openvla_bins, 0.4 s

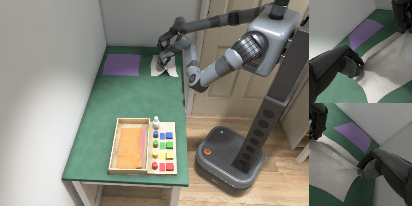R 70 -388 1740, 0 70 72, -100 -1 1, 0, tips 18 46 120, 25 60 124, 6 61 124, -13 56 121. L 67 -256 1618, 0 70 71, 100 2 -3, 0, tips 17 -46 121, 25 -59 125, 6 -56 124, -13 -52 121. Base. Camera 1051, 0 -69 -72

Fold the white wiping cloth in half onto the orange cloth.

128 126 126 128 128 128 0 128 128 128 128 128 128 128 128 128 128 128 128 128 126 127 128 128 128 0 128 128 128 128 128 128 128 128 128 128 128 128 128 128 128
